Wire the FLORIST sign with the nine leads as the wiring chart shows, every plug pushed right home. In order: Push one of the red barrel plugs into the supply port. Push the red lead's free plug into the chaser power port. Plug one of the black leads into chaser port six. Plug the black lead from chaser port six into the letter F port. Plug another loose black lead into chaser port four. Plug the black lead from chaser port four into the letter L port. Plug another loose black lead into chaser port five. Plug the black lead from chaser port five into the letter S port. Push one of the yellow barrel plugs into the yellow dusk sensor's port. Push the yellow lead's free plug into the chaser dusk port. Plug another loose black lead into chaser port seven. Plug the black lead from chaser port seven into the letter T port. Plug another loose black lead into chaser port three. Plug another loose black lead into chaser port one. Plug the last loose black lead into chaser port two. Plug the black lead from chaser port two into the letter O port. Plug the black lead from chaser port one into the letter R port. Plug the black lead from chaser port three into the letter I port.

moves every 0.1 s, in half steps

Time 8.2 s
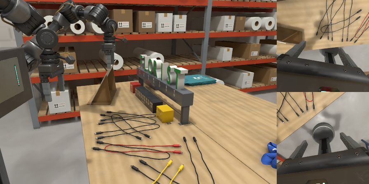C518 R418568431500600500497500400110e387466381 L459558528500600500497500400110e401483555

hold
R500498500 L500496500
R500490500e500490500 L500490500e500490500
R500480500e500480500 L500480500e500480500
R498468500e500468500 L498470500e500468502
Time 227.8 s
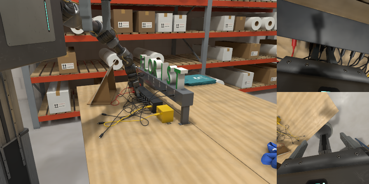C518 R475506378500600500480500402110e436404334 L496627596523597508532500405022e448514560

hold
L498494500
L496484498
L491468493
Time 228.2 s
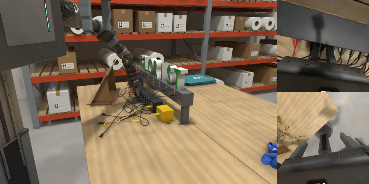C518 R475506378500600500480500402110e436404334 L496625596523597508532500405022e447512561

L483454483
R498500498 L475444468498502502500
L468444445496504504500
L463456419494508505500
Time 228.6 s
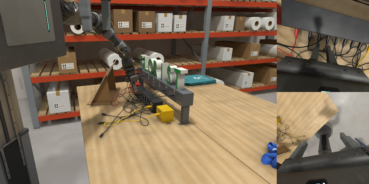C518 R475506378500600500480500402110e436404334 L492616590522597507531500405022e441500566

L458470396493512507500
L458486378491514509500
R500500500 L457494368489516511500
L457500364487518511500
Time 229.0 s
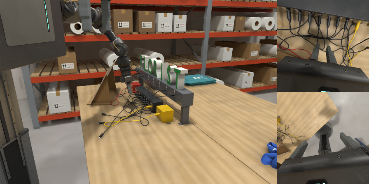C518 R474506378500600500480500402110e436404334 L482612564515599499521496402022e437491568

L455500362487520511500
L457500366487524511500
L457500368489534509500
L459500370490548505500
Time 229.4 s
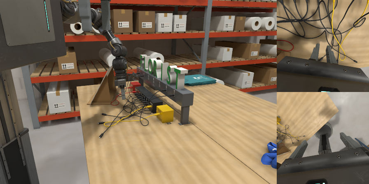C518 R474506378500600500480500402110e436404334 L474612538508599489502489401022e438493568

L460500374490562501500
L460500378490574499500
L462500380490584497500
L464500383491586493500e531542485
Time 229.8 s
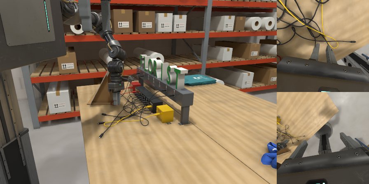C518 R474506378500600500480500402110e436404334 L466612514501598481453484413022e442499566

L463500385489588491500
L465502389487588489500
L465506395485588487500
L468512401485586485500
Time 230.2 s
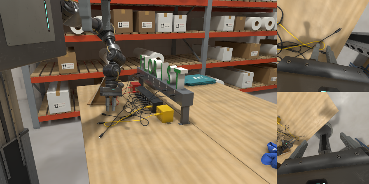C518 R475506378500600500480500402110e436404334 L459613492495596473411484457022e448509561

L470516405485584483500
L473522415486580481500
L472524421486576481500
L477528434487562485500e525550464
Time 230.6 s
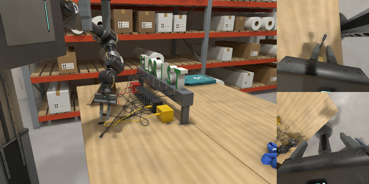C518 R474506378500600500480500402110e436404334 L455617477491594468400493505022e454522555

L484528449489548487500e523540468
L491526469493530491500e512528479
L493522483496516496500
hold
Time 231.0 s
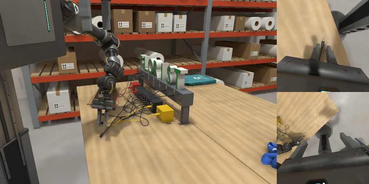C518 R475506378500600500480500402110e436404334 L452623470489593466404500530022e457528550

hold
L500500500500500500500
hold
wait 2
L500506500
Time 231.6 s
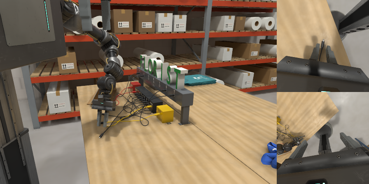C518 R474506378500600500480500402110e436404334 L452623470489593466405500530022e457528549

L498514500500498500500
L496524498500496500500
L496532498500494500500
L496536498500494500500
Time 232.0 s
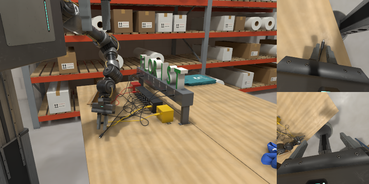C518 R474506378500600500480500402110e436404334 L452627469490593466404500528022e456531549

L496538498500494498500
L496534498
L498528500
L500518500
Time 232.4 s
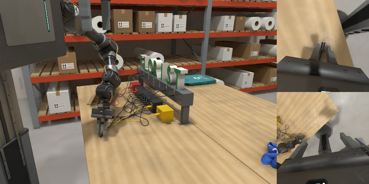C518 R474506378500600500480500402110e436404334 L451634469491593465403500525022e454535547

L500510500
hold
L500502500
hold
L500500500500500500477
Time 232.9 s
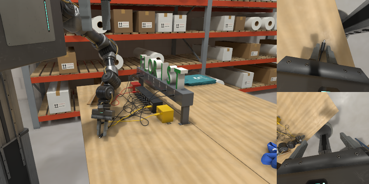C518 R474506378500600500480500402110e436404334 L451635469491593465403500525022e454536546

hold
hold
hold
hold
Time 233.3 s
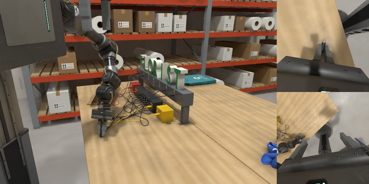C518 R474506378500600500480500402110e436404334 L451635469491593465403500525010e454535547

hold
L500494500
L500486500
L500470500
L500454502
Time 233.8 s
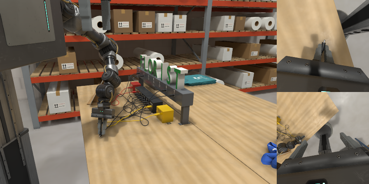C518 R474506378500600500480500402110e436404334 L451633469491593465403500525010e454534547

L503436510500498500500
L508426523502498500500
L516422544504496498500
L521420566508492497500
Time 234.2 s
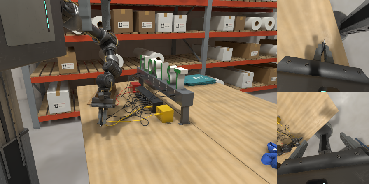C518 R474506378500600500480500402110e436404334 L452621472492594466403501524010e454524553

L527426587508490497500
L532430599510490495500
L535432609510488495500
L537430611511488493500
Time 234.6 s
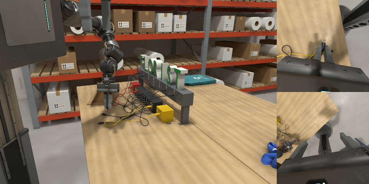C518 R474506378500600500480500402110e436404334 L459604493498596473401503516010e447505563

L535432607511488493500
L535432607511488493500
L535434607511488493500
L535434609511486493500
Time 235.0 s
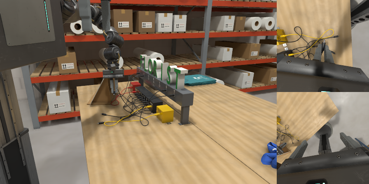C518 R474506378500600500480500402110e436404334 L466591514505598480401507508010e434485569

L533440609511478493500e435432507
L527450611508468495500
L523466612506454497500
L517478616504442496500
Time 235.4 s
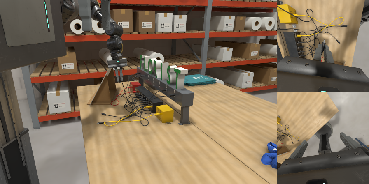C518 R474506378500600500480500402110e436404334 L471581533511598486401510493010e423472569

L512490617502430496500
L510496617500422494500
L508500617499418494500
L510500617497416492500e476496500
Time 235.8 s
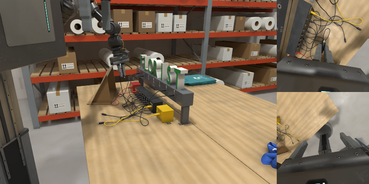C518 R474506378500600500480500402110e436404334 L474579559520598495420513441010e416467569

L519498616495418490500e482510503
L530498617493418489500
L545500612491420489500
L557500609489420489500
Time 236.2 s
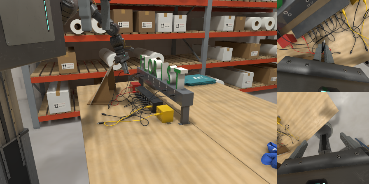C518 R474506378500600500480500402110e436404334 L479579582527596503465513407010e415470570

L569500608487420487500
L574500604487424487500
L575502592489436487500
L572504578491450489500
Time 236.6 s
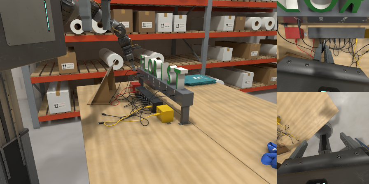C518 R475506378500600500480500402110e436404334 L493579603532594509516504401010e425479570

L564508555495466492500
L553512537496480496500
L541510519
L525508510
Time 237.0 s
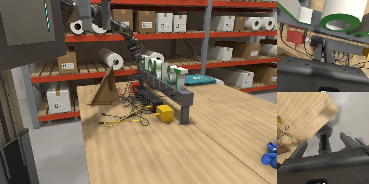C518 R475506378500600500480500402110e436404334 L503581612534594511533499405010e436487568

L512504503
hold
hold
hold
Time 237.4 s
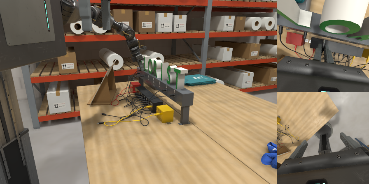C518 R474506378500600500480500402110e436404334 L505582612534593511532500405010e438488568

hold
hold
hold
L500506496
L502514494
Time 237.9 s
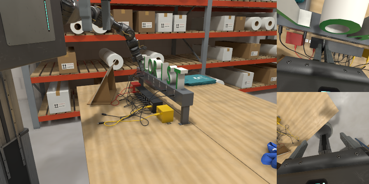C518 R474506378500600500480500402110e436404334 L505582612534594511532500405010e438488568

L507530489
L509540487
L511550483
L511552485502500498500
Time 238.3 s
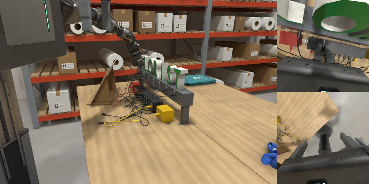C518 R474506378500600500480500402110e436404334 L507589610534594511532500405010e441492567

L513544489
L510534495
L514522501
L514514503
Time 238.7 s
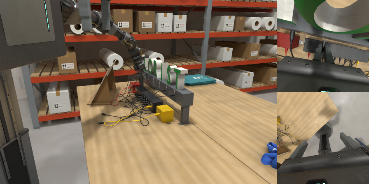C518 R474506378500600500480500402110e436404334 L510597609534593512532500405010e445497565

L516506503
L516502505
L520500506
L522500506
